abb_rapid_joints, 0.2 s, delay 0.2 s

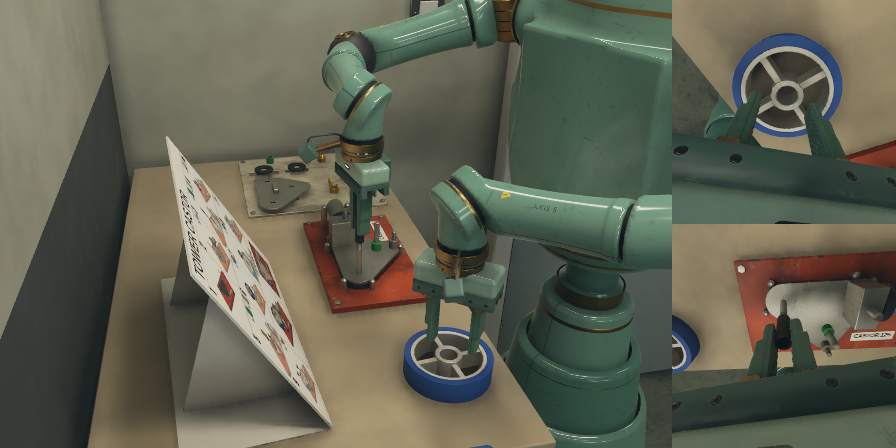R joints 76 31 -80 101 -143 114 38, 450 -118 117, 0 0 -100, -12 -99 0, 15. L joints 75 32 -89 98 103 -100 -49, 448 133 56, 0 1 -100, 54 -84 -1, 49. Torso joints 390. Base. Camera 938 689 625, -42 -77 -47, -88 48 0
T_ROB_R: MoveAbsJ [76.0,30.6,-80.3,101.2,-143.4,113.9,38.4], vmax, fine, tool0;
T_ROB_R: g_MoveTo 15.1;
T_ROB_L: MoveAbsJ [74.9,32.2,-89.3,98.3,102.7,-100.1,-49.2], vmax, fine, tool0;
T_ROB_L: g_MoveTo 48.7;
Set_torso [390.0];
Set_base [0.0,0.0,0.0];

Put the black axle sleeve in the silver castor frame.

T_ROB_R: MoveAbsJ [73.5,30.2,-80.9,99.7,-144.5,111.2,38.9], vmax, fine, tool0;
T_ROB_R: g_MoveTo 0.0;
